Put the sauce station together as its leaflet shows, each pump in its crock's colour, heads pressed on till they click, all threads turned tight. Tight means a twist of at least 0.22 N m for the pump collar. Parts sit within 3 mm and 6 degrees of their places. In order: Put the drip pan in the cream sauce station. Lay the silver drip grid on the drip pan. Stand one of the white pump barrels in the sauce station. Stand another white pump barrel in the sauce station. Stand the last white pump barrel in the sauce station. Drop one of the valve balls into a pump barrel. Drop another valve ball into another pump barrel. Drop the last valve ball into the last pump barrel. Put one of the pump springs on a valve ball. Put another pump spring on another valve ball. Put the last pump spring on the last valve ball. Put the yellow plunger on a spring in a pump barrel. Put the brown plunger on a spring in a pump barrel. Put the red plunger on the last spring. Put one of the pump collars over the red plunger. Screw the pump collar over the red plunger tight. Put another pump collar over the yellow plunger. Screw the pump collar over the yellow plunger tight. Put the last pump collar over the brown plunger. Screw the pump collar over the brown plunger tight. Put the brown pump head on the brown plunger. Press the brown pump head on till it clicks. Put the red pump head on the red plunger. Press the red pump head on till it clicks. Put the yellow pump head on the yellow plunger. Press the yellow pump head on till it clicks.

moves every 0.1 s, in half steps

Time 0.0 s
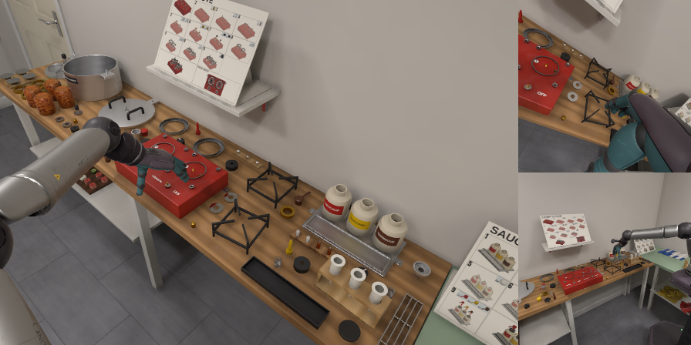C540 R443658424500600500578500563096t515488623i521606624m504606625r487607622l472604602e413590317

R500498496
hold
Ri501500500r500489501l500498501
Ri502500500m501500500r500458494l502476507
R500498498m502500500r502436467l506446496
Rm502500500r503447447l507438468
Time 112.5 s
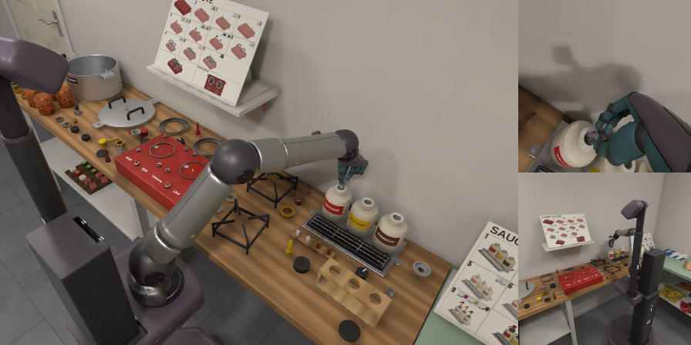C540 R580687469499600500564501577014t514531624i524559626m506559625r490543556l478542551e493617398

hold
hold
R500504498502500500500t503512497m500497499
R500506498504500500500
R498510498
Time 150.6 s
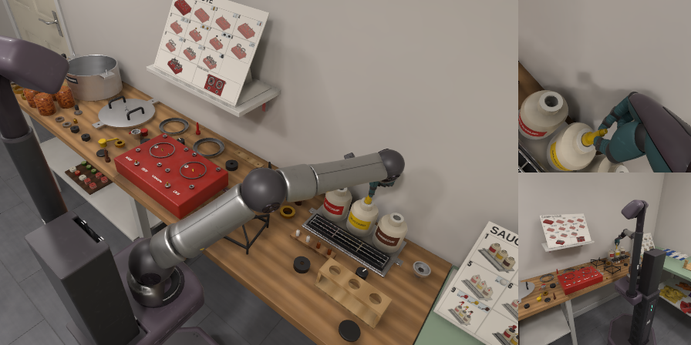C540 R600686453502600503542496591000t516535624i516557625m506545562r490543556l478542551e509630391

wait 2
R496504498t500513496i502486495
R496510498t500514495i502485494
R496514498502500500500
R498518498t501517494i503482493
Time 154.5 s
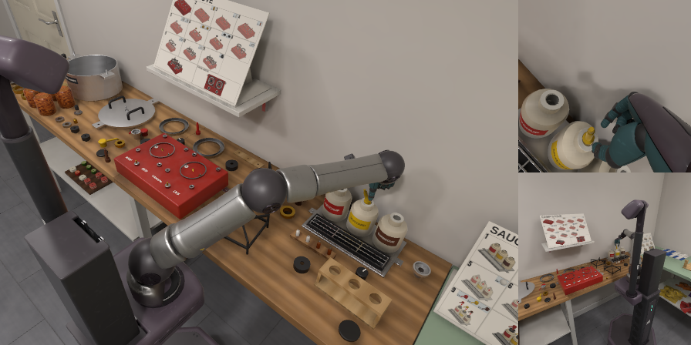C540 R600687453502600502542497591015t515526625i515567625m507544574r490540566l478539559e510631391

R490452501
R464468506
R447490507
R456512505498500500500
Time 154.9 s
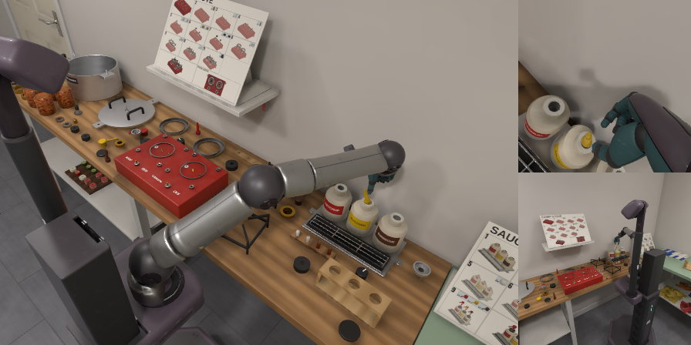C540 R598681453500600501542499591015t515526625i515567625m506543574r490540566l478539559e507627391

R480528501
R500536498
R508536497
R508528497
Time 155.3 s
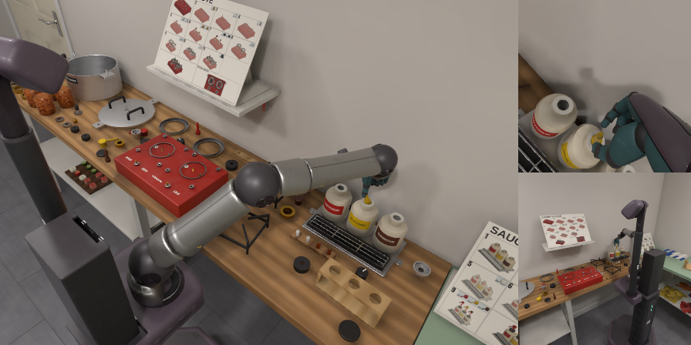C540 R595686454500600500542500591015t515526625i515567625m506543574r490540566l478539559e506626391

R504516498t500506500i500496500
R502508498
Ri500496500
Rt500505500i500496500
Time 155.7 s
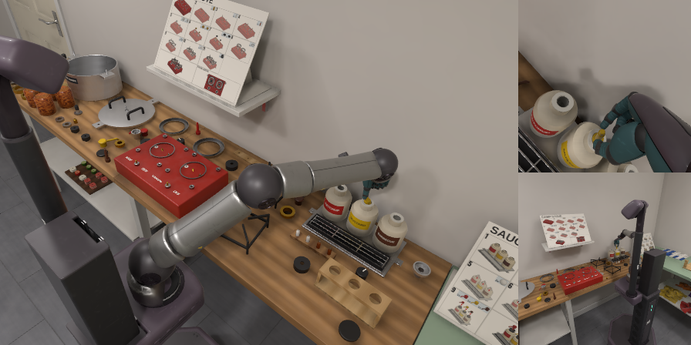C540 R596688453500600500542500591008t515531625i515564625m506543574r490540566l478539559e507627391

Rt500505500i500496500
Rt500505500i500496500
Rt500505500i500495500
Rt500501500i501495500
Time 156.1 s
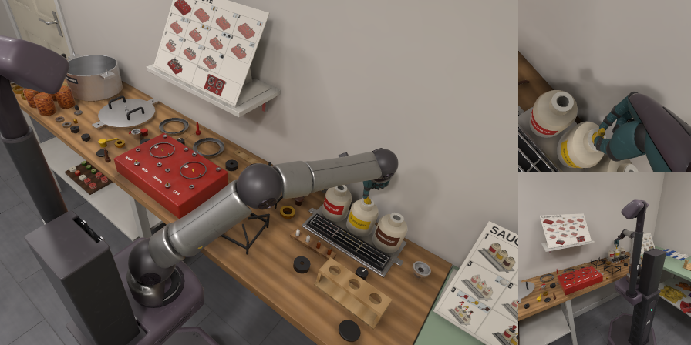C540 R596688453500600500542500591002t515535625i515561626m506543574r490540566l478539559e507627391

Rt501507498i501494498m500500499r500500499
Rt502516494i503486494m500500497r500500497l501501498
Rt503524490i504480491
Rm500500497r500500497l501501497
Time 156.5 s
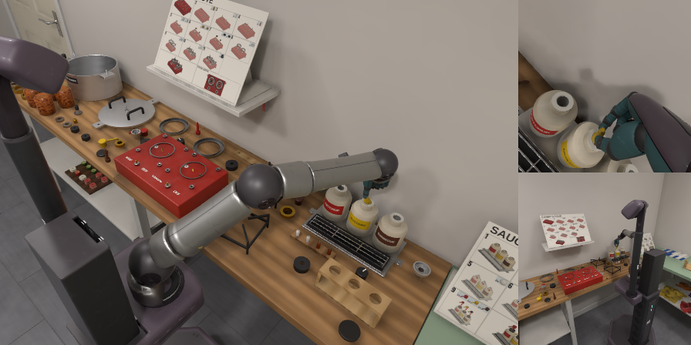C540 R596688453500600500542500591000t515538624i517559625m506544572r491540564l479540558e507627391

Ri502479491m500500497r500500497
R500498500i500478490m500500497l500500498
R502498500m500500497r499500497l500500498
R506498498
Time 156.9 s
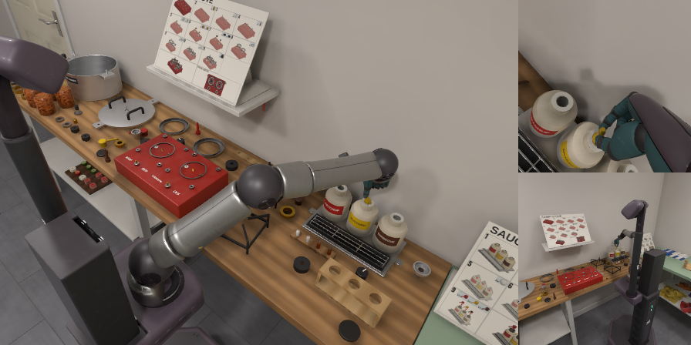C540 R596688454500600500542500591000t515538624i516559625m506544569r491540561l479540556e507628391

R508498497i503479491m500500497r500500497l500500498
R510500497
R510500497m500500497r500501497l500501498
R512502497
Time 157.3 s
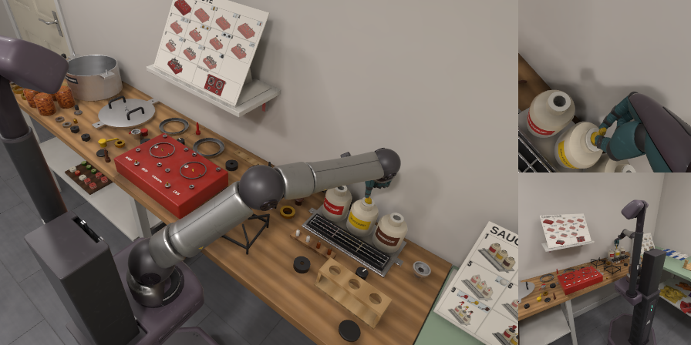C540 R597688453500600500542500591000t515538624i516559625m506544566r490540559l479540554e508629391

R512502497t504522491m500501497l500501498
R514502495
R514502495r500501499
hold
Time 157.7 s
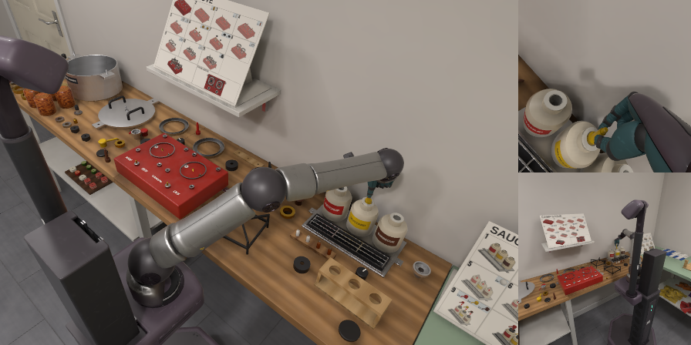C540 R599688453500600500542500591000t516538624i516559625m506545563r490541557l478541551e510631392

hold
Rt502522491r500502499
hold
hold
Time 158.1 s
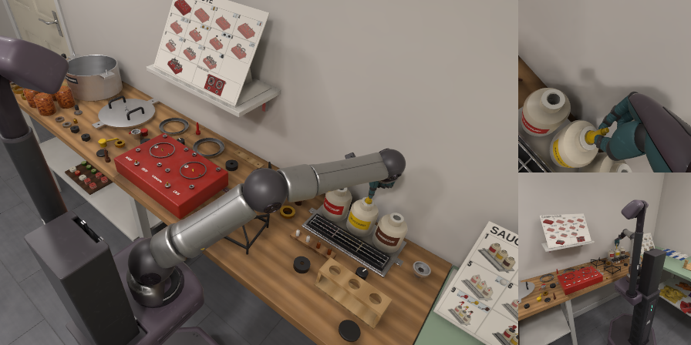C540 R600688453500600500542500591000t516538624i516559625m506545563r490543556l478541551e510632392

R500500498t501515494i502485494
Rt500505499i500495499r500499500
Rt500499500i500501500
Rt500497500i500504500
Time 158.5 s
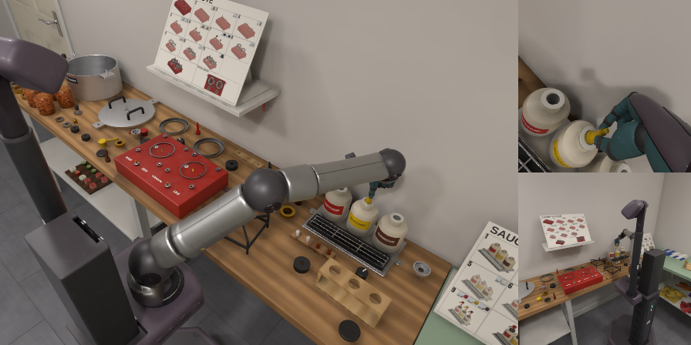C540 R600688453500600500542500591001t516537625i516559625m506545563r490542556l478541551e510632392

Rt500494500i500505500m500500501r500500501
Rt500490500i500508500m500500502r500499504l501498503
Rt499492500i499504500m500499507l501498505
Rt499496500m500499504r500498507
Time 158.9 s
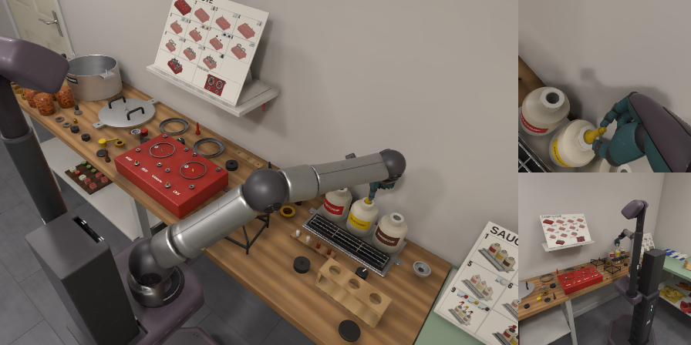C540 R600688453500600500542500591013t516528625i516567625m506544565r491541559l479540554e510632392

Rm500499507
Rm500500505r499500504l500500502
Rm500500505r500500502
Rr500500502l500500502
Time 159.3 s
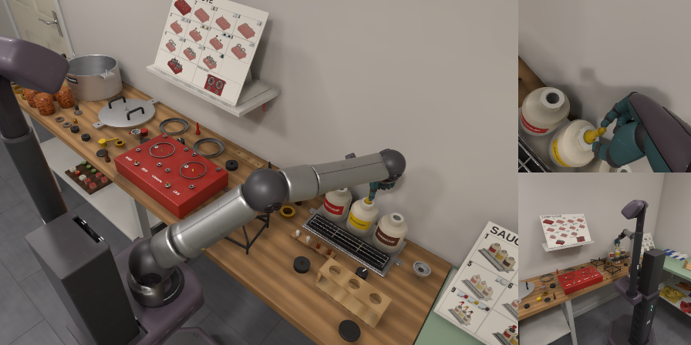C540 R600688453500600500542500591013t515527624i515567625m506543573r490540564l479539557e510632392

Rm500500502r500500502l500500502
R496498500
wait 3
R494496502t500499500i500501500
R490494503t500505500i500496500
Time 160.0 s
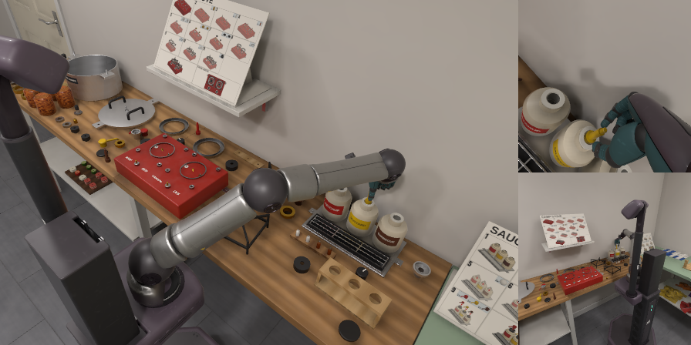C540 R600688453500600500542500591013t515527624i515567625m506543574r490540566l478539559e510631392

hold
Rt500505500
Rt500505500i500495500
Rt500505500
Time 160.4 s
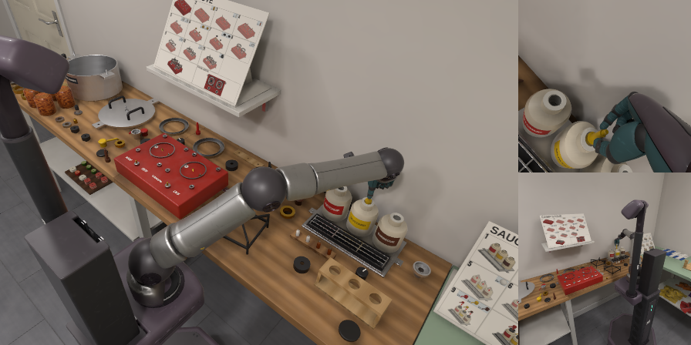C540 R599687453500600500542500591004t515533625i515561625m506543574r490540566l478539559e509631392

Rt500505500i501495500
Rt500505500i501495500
Rt500501500i500499500
Rt501510497i501491497m500500499r500500499
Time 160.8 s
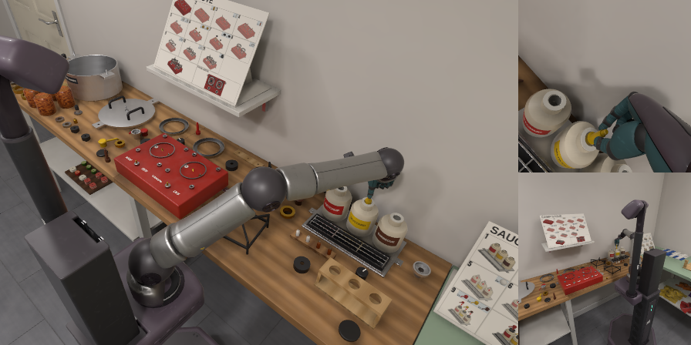C540 R599687453500600500542500591002t515535625i516559626m506543574r490540566l478539559e509631392

Rt502518493i503483493m500500497r500500497l501500497
Rt503524490i504478490
Rt503525489i505476489m500500497r500500497
R496500500t504530485i505471484m500500497r500500497l501501498
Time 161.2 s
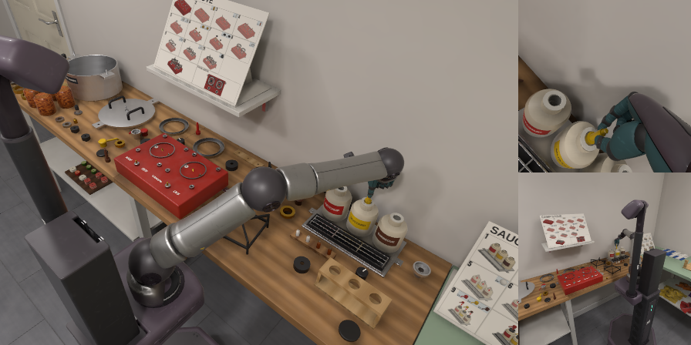C540 R599687453500600500542500591000t515538624i518558625m506543571r490540563l479539556e509631392

R498502500t504531484i504470483m500500497l501501498
R498508498i506470484m500500497r500500497l500500498
R498512498m500500497r500500497l500500498
R498518498
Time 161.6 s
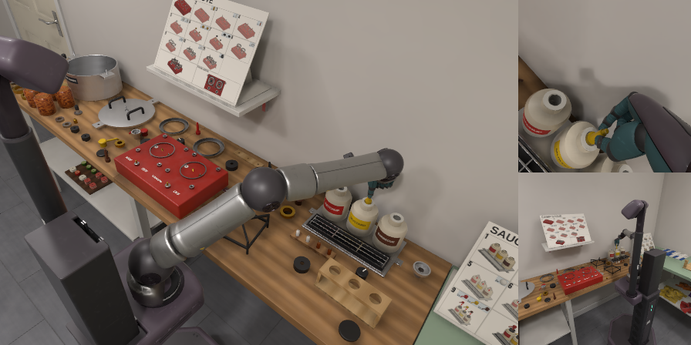C540 R599688453501600500542500591000t515538624i516557625m507544568r490540560l479540554e510631392

R498522498m500500497r500501497l500501498
R500528498
R500532496500500502500m500500497l500501498
R498532496
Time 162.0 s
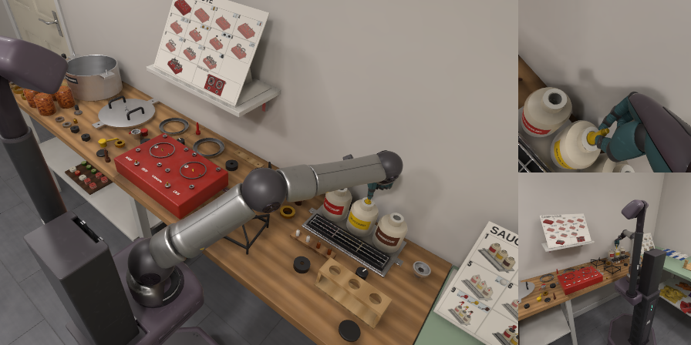C540 R599689453501600500542499591000t515538624i516557625m507544565r490541557l479541552e510631392

R498528498t505531485m500501498r499501499l500501499
R496524498
R498520498
hold
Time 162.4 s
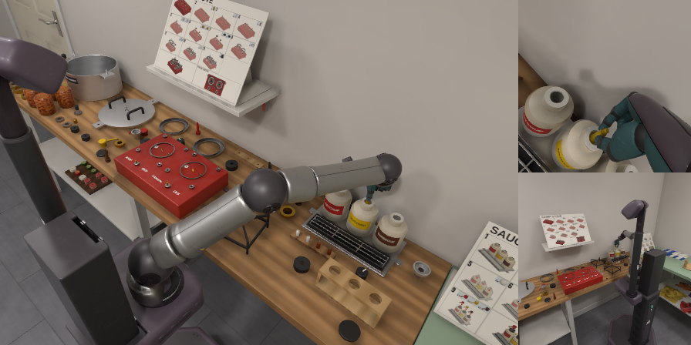C540 R599691453501600501542499591000t515538624i516557625m507545563r490542556l478542551e510631391

hold
R498506496t504525489i504476489r500501499
R498500496t501510497i501490497r500501500
Rt500499500i500501500r500499500
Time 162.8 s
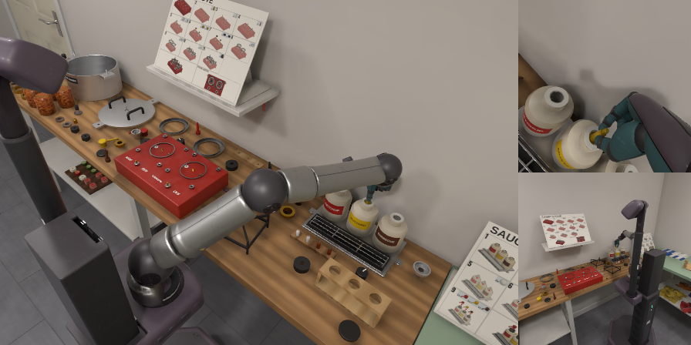C540 R599691453500600500542499591000t515537624i516558625m507545563r490543556l478542551e510631391

Rt500497500i500503500r500499500
Rt500495500i500504500
R498500498t500491500i499508500m500500502r500499502l500499501
Rm500499507r500499506l501498505
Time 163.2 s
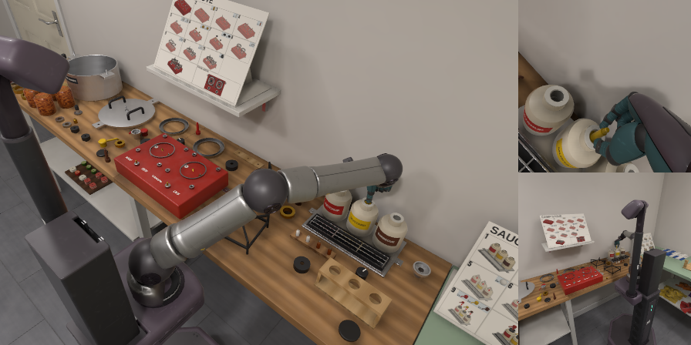C540 R599692453500600500542500591010t515530624i516565625m507545564r490541557l478541551e510631391

Ri499504500m500499505r500499505l500498504
Rt500498500m500497506l501498504
Ri500499500m500498504r500500502l500499504
R498494500r500500502
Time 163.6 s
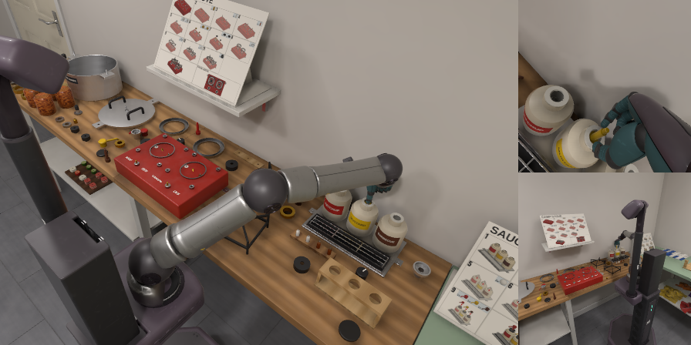C540 R599692453500600500542500591013t515527624i515567625m507542570r490540562l478539556e510631391

R498476500r500500502
R494458500m500501502r500500502l501500502
R478450505r500500502
R455452513500502500500r500500502
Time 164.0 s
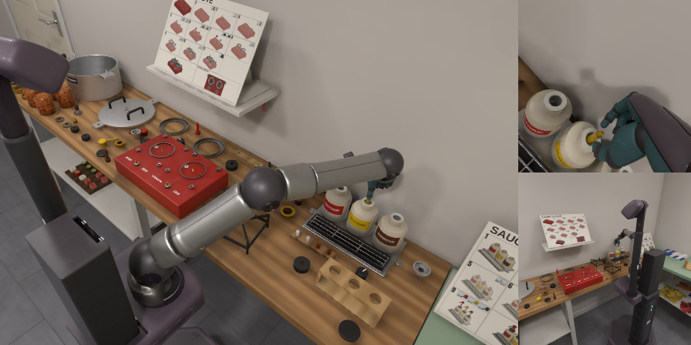C540 R599687453500600500542500591013t515527624i515567625m507542573r490540564l479539559e509630392

R420462525m499501501
R391470537500504500500r500500501
R369480544500504500500m500501501
R359486545500504500500m500501501
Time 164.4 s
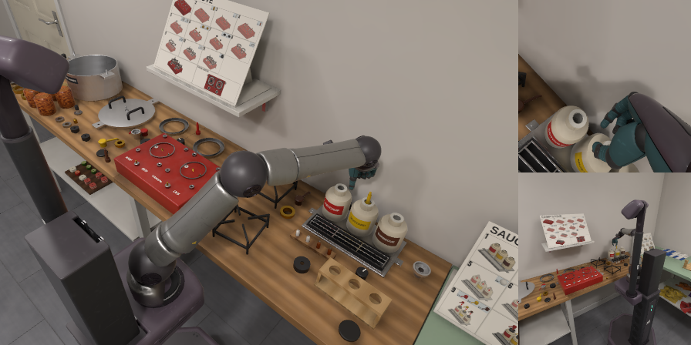C540 R582682459500600500544500590014t515527624i515567625m506543574r490540566l479539560e498619391

R355492545500504500500
R355494545500504500500
R355496545500504500500
R355496547500504500500
